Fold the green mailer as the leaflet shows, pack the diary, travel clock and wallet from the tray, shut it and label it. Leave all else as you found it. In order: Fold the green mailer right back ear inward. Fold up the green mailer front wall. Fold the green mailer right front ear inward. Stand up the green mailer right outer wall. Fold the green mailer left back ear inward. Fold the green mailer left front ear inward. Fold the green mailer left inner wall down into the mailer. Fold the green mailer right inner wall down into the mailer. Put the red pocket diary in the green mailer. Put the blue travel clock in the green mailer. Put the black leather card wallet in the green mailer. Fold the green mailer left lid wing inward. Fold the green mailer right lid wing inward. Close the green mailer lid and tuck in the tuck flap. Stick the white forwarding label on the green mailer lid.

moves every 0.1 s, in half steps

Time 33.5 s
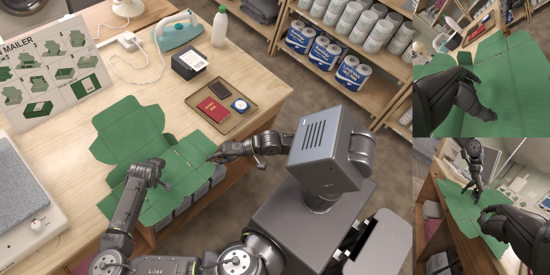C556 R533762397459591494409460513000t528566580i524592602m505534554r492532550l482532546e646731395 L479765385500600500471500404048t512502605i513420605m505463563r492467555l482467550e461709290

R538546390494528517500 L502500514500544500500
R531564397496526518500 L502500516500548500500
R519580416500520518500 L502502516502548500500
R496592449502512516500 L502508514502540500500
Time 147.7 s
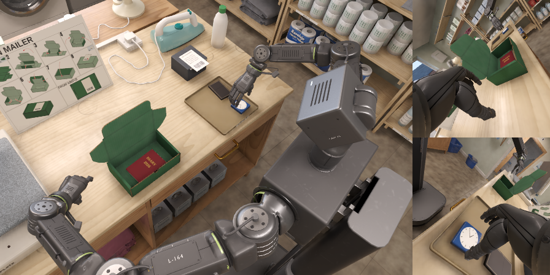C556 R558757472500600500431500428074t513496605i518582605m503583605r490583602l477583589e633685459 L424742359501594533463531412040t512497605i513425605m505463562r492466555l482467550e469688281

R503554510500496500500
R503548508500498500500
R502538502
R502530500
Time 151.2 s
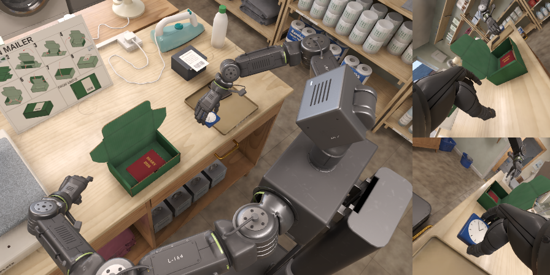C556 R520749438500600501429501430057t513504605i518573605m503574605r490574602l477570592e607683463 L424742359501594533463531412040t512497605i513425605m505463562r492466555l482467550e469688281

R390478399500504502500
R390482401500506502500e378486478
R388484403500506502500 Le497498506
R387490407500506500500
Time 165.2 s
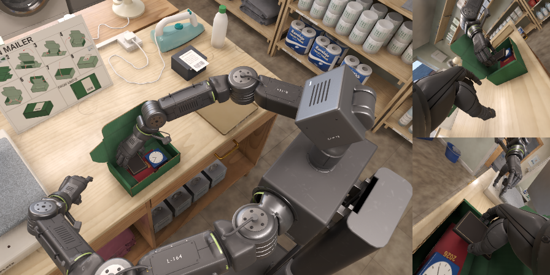C556 R457750391497600504424500435054t513507605i518573605m504573605r489572602l477571591e545689427 L424742359501594533463531412040t512497605i513425605m505463562r492466555l482467550e469688280

R506498501
Rt499519497m500496500r501496500
hold
hold
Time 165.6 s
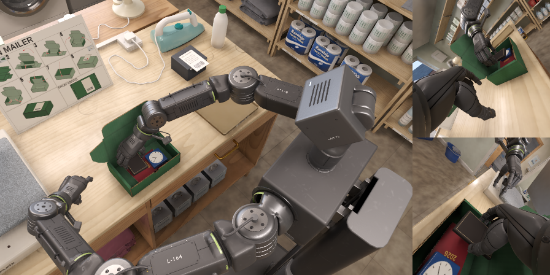C556 R457750391497600504424500435053t512507604i518573605m504573605r490572602l477571591e545689427 L424742359501594533463531412040t512497605i513425605m505463562r492466555l482467550e469688280

R504496501
hold
hold
R504526501e501530490
R504552501e502556482
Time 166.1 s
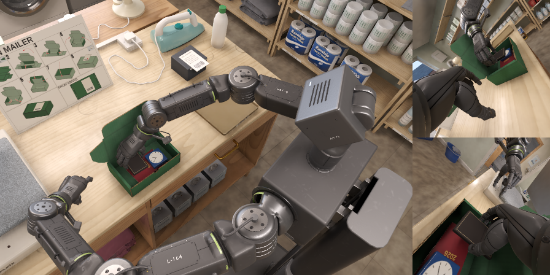C556 R457750391497600504424500435053t512507604i518573605m504573605r490573602l477571591e545690427 L424742359501594533463531412040t512497605i513425605m505463562r492466555l482467550e469688280

R504574499t501519498i499489500e502572472
R504574499e502566470
R504562501
R504546501
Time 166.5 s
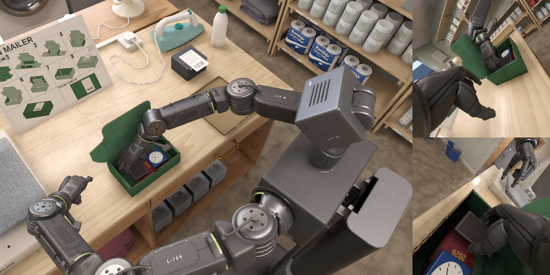C556 R457761391497600504424500435053t512507604i517573606m504573605r490572602l477571591e545700423 L424742359501594533463531412040t512497605i513425605m505463562r492466555l482467550e469688280

R504526501
R504512499
hold
hold
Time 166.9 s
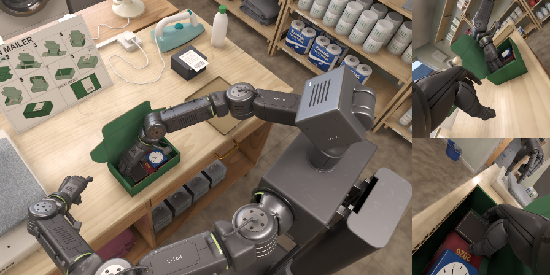C556 R457765391497600504424500435053t512507604i517573606m504573605r490572602l477571591e545702422 L424742359501594533463531412040t512497605i513425605m505463562r492466555l482467550e469688280

hold
Rt501510500i500494500m500498500r500498500
R504498501t499500500i500499500m500499500r500500501
Rt500499500i500501500m500501500r500501500l500501500
Rt500499500i500502500m500502500r500502500l500502500
Rt500499500i500502500m500503500r500503499l500503500
Rt500499500i500503500m500503500r500503500
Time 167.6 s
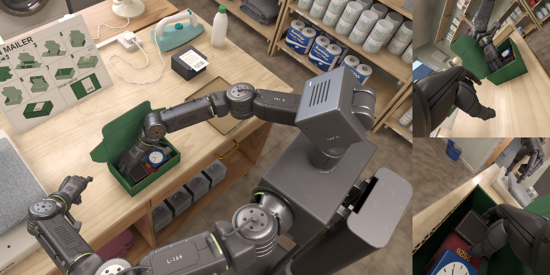C556 R457765391497600504424500435060t512503604i517576605m503576605r490575602l477573591e545702422 L424742359501594533463531412040t512497605i513425605m505463562r492466555l482467550e469688280

Rt500494500i500506500m500505500r500505500l500508498
Rm500503500
Rt500497500i500502500
Ri500499500
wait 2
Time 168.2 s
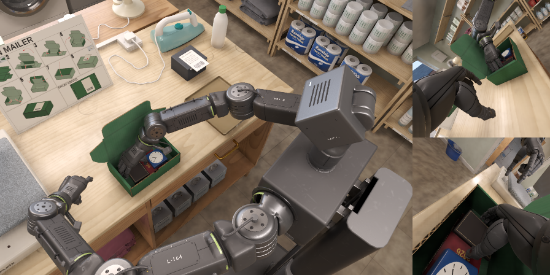C556 R457765391497600504424500435068t512498604i517580606m503579605r490580603l477580589e545702422 L424742359501594533463531412040t512497605i513425605m505463562r492466555l482467550e469688280

R504486501
R504466501
R510456503500504498500t500495500i500506500m500506500r500506500l500504498
R519460507501510496500t500491499i500507499m500510500r500510500l500507497
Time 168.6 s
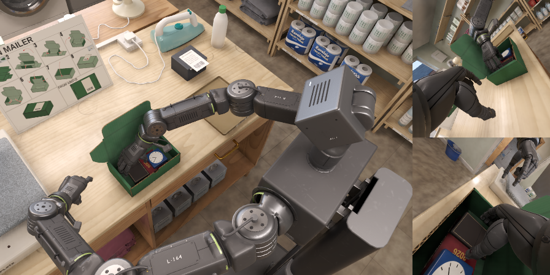C556 R458761391497600504423501436075t512496604i518584606m503582605r490583603l477583588e546700424 L424742359501594533463531412040t512497605i513425605m505463562r492466555l482467550e469688280

R531472510499516494500i500508499m500509500e516488534
R539484513499522494500r500505499l500504498e523494539
R540492515499524492500
R540496515499524492500
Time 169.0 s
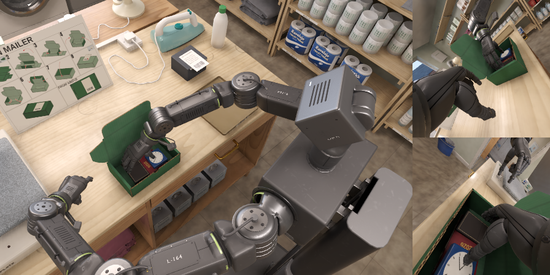C556 R463758393501600504416503445081t512490603i518589604m503589605r489590602l476588586e549698430 L424742359501594533463531412040t512497605i513425605m505463562r492466555l482467550e469688280

R537502513499520492500
R529512510499516494500
R519524507
R512534504
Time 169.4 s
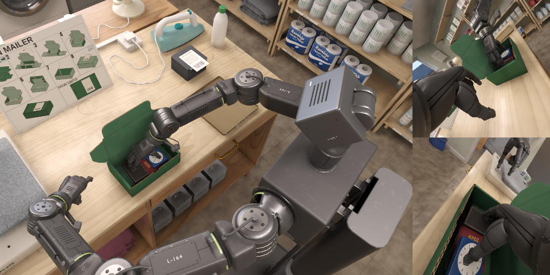C556 R467760395505600503412506452081t512490603i518589604m503589605r489590602l476588586e552698434 L424742359501594533463531412040t512497605i513425605m505463562r492466555l482467550e469688280

R506532501
hold
hold
hold
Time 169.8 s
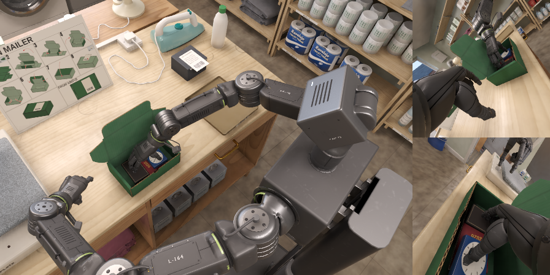C556 R467762395504600503412504453081t512489603i518589604m503590604r489590602l476588586e552700433 L425742359500594533463531412040t512497605i513425605m505463562r492466555l482467550e469688281

Rt501500500
hold
Rm500500502 L497500506
L482502532e491518539
L462508562e484532581
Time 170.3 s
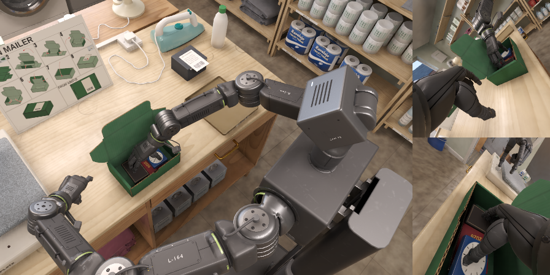C556 R467762395503600503412504453081t512489603i518589604m503590605r489590602l476588586e552700433 L424742360500594533463531412040t512497605i513425605m505463562r492466555l482467550e468688282

L450514588e481542618
L453520599
L480520592
Rt501501500 L510518578
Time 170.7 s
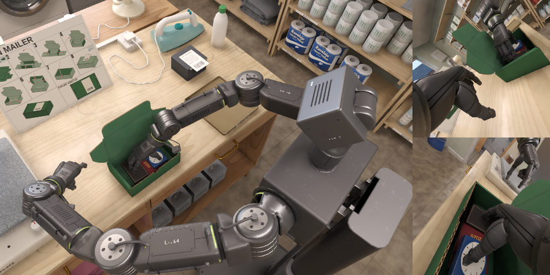C556 R467762395503600502412504452081t513489603i518589604m504589605r489590602l476588586e552700433 L417745374501594533463532413040t512497605i513425605m505463562r492466555l482467550e465694301

L536514561498496502500
L553508543498494500500
L559504514494486497500
Rt500502500 L562498486491478493500
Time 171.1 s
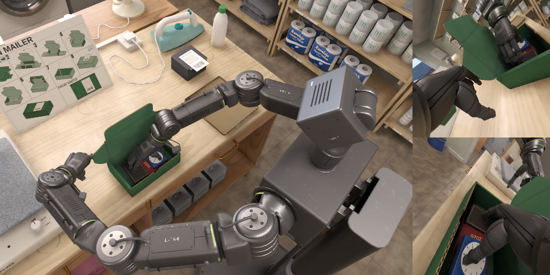C556 R467762395503600502412504452081t513489603i518589604m504589605r489590602l476588586e552700433 L423747381500595532466530411040t512497605i512425605m505463562r492466555l482467550e465695300

L568492473487470490500e510464409
L574486473485464488500
Rt500502500m499501501 L580484488485462488500
Rt501503501 L580484504486462486500i500499500
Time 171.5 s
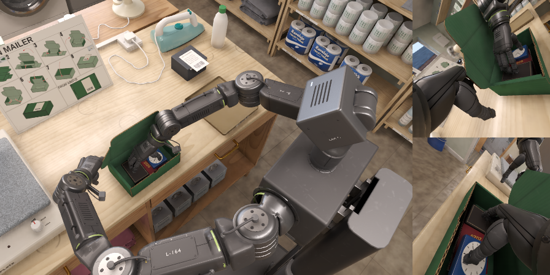C556 R467762395503600502412504452081t513490603i518589604m503589605r489590602l476588586e552700434 L433746377501597525484524404040t512497605i513425605m505463562r492466555l482467550e467689286

Rt501504502 L575484526488464484500
Rt501505502 L567484545488464484500
Rt501506501 L550486563488464482500i503497500
Rt501505501m500502501 L535490571488464484500e480462564
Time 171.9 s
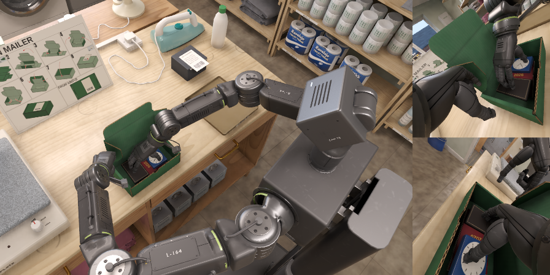C556 R467762395503600503412504452081t513492604i518589604m503589605r489590602l476588586e552700434 L444744382505598518507518402039t512497605i511427606m505463562r492466555l482467550e467683285

Rt501503500 L517494559491474489500i503496499
Rt501502500 L506496535495484493500i502495499
Rt500501500
hold
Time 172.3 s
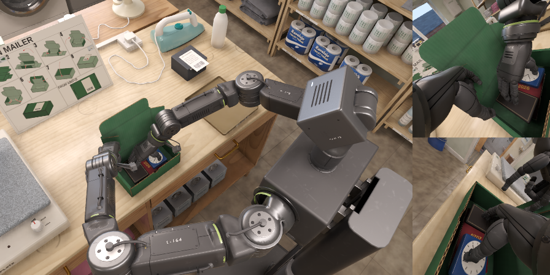C556 R467762395503600503412504452081t513493603i518589604m504591605r489590602l476588586e552700433 L446743389508598515519514403040t512497605i514425605m505463562r492466555l482467550e465680291

Rm499499501
Li499496500
hold
Li498497500
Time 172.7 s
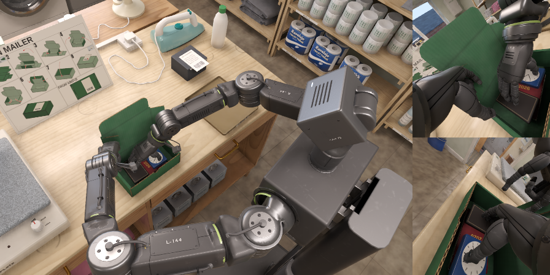C556 R467762395503600502412504452081t513492603i518589604m503590605r489590602l476588586e552700433 L446743389508598515519514403040t512497605i514424605m505463562r492466555l482467550e465679292

Rm500499501
hold
hold
Li498498499
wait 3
L504500499
L521500479i500498500
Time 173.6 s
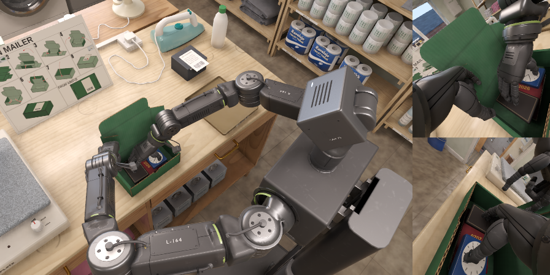C556 R467762395503600502412504453081t513492603i518589604m503590605r489590602l476588586e552700433 L446743389508598515519514403041t512497605i512424605m505463562r492466555l482467550e465679292

Rm500498501 L540500455
L555500434500502500500
L562498425500504500500t500504500i500496500
L553498430499510504500t500505500i500494500
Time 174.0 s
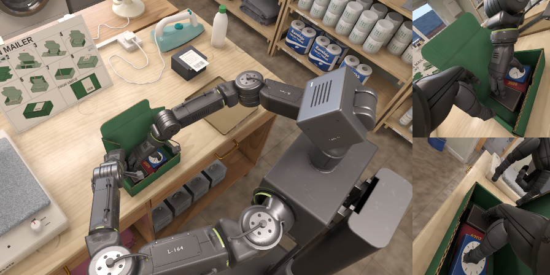C556 R467762395503600502412504452081t513492603i518589604m503590605r489590602l476588586e552700433 L452743380508598516519514403042t512498605i512422605m505463562r492466555l482467550e467679282

L542498439497516506500i500497500
L527498451495526509500i501500500e515496464
L511500461493534511500
L504498468492542513500
